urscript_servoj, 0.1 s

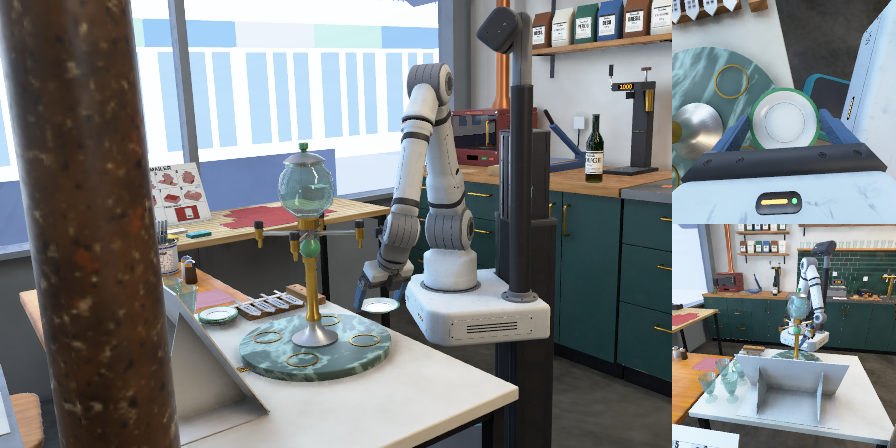R joints -57 15 138 -32 51 152, 289 179 81, 19 -47 -86, -93 -36 0, 99. Torso joints 399. Base. Camera 496 1560 557, -8 -98 -20, -99 9 -5
servoj([-0.9875, 0.2585, 2.4110, -0.5672, 0.8840, 2.6463])
rq_move(24)
set_torso([0.399])
set_base([0.000, 0.000, 0.0000])

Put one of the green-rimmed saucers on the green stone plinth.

servoj([-1.0183, 0.3753, 2.2208, -0.4804, 0.9645, 2.6570])
rq_move(48)
set_base([0.000, 0.000, -0.0002])
